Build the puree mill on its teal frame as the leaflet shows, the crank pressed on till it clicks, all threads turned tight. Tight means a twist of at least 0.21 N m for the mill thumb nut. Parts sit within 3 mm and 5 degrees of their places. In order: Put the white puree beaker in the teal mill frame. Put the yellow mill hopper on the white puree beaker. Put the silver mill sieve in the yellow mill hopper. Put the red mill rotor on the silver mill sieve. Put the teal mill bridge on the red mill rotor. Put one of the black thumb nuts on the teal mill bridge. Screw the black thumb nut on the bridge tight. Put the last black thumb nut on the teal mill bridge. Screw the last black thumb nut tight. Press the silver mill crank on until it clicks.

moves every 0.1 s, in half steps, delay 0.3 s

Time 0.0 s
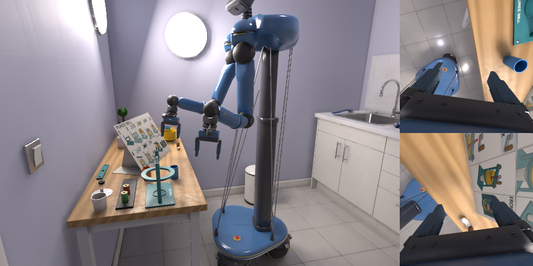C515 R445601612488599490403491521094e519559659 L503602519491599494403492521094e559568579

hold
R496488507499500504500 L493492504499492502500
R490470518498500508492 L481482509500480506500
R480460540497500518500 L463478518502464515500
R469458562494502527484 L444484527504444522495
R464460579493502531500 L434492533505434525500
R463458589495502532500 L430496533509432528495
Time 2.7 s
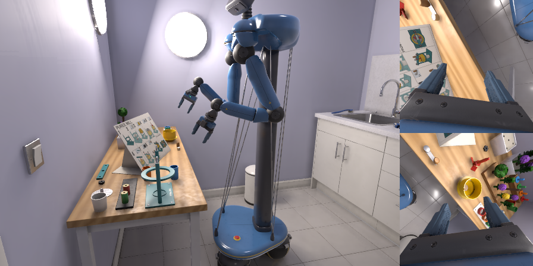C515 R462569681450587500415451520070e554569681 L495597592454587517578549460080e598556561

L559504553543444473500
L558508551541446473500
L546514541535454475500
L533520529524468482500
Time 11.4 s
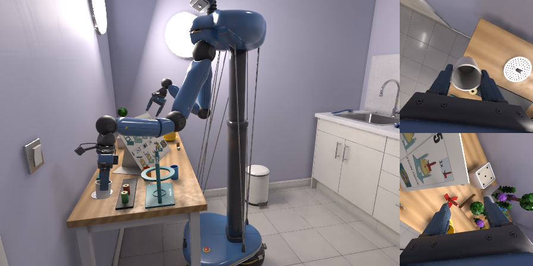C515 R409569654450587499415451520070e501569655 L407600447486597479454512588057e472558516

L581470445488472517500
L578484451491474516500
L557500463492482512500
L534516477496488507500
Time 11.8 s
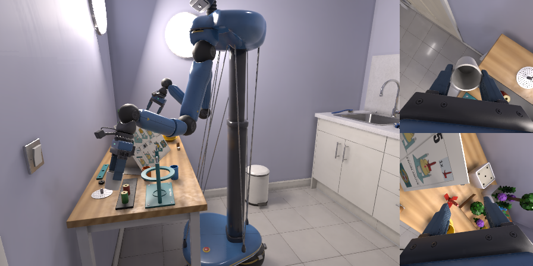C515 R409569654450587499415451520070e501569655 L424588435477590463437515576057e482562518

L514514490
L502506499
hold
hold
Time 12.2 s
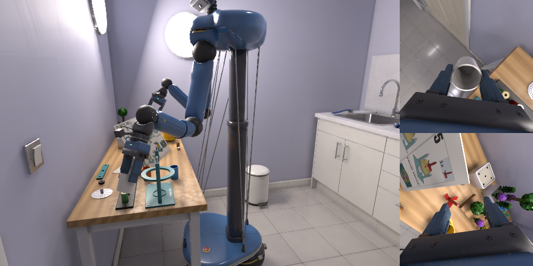C515 R409569654450587499415451520070e501569655 L435589428475587457427512567057e487563520

hold
B502495498
B505485494
B507472490
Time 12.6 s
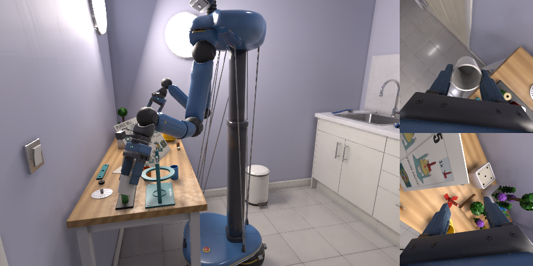C515 R409569654450587499415451520070e501569655 L435589428475587457427512567057e487563520

B510460486
B512450482
B513443479
B514440478
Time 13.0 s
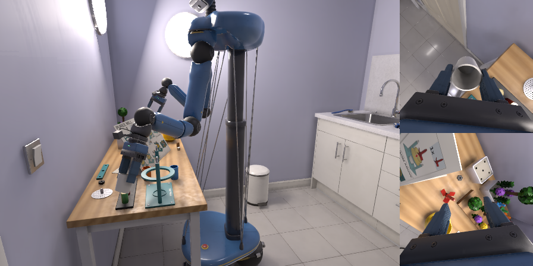C515 R408569666450587502416451522070e499569666 L427590440474587458429512569057e481563532

B514441478
B513444479
B512450481
B510458484
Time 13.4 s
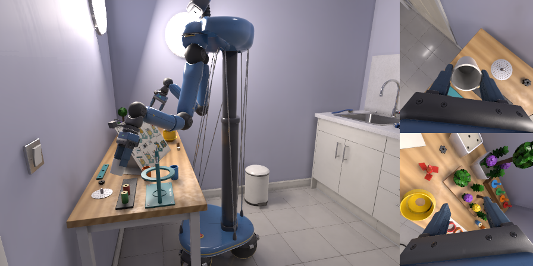C515 R406569707450587504417451529070e497569694 L408589480471586459434513574057e471563561

B508467488
B505479492
B502491496
hold
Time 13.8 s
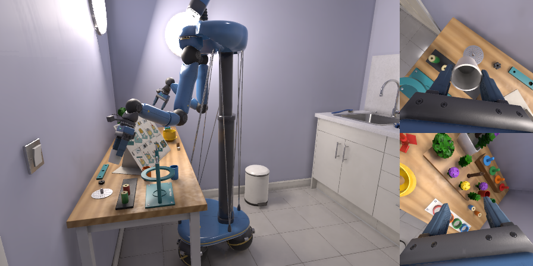C515 R407569730451587506419451532070e497569715 L399588503469586460437513577057e464563583

hold
hold
hold
hold
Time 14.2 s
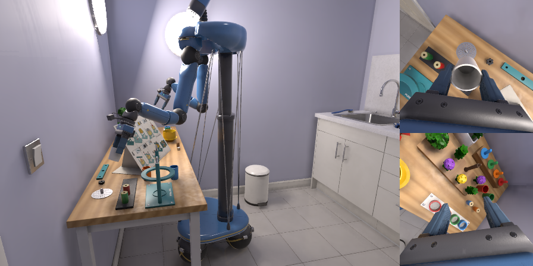C515 R407569730451587507419451532070e498569717 L398589503469587461438512577057e463563586

hold
hold
hold
hold
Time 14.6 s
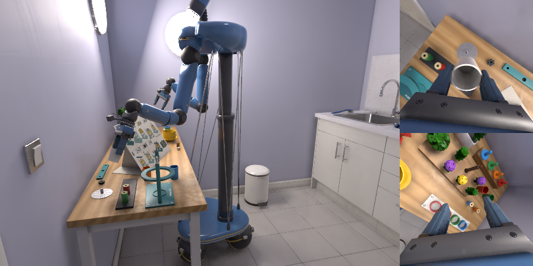C515 R407569731451587507419451532070e498569717 L398589504469586461438513577057e463563586

L511486492504496501500
L526472488506492501500
L548472477512486500500
L570480466518478499500
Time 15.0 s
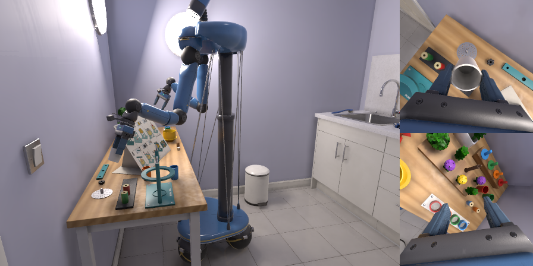C515 R407569730451587507419451532070e498569717 L399588502469587461437512577057e463563585

L581488457521474497500
L585498454521474495500
L586508452522478489500
L587518454522482485500
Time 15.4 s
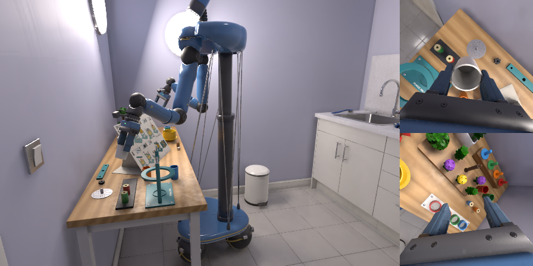C515 R407569730451587507419451532070e498569717 L415583494476592469424502565057e464561578

L590524462525486483500
L591528471525488481500
L588532478525488481500
L579534483522490485500
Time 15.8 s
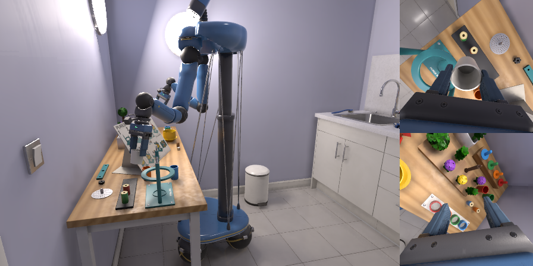C515 R407569730451587507419451532070e498569717 L432587486488598483417500556057e466556567

L554534488516494490500
L527532494507496493500
L508518499
hold
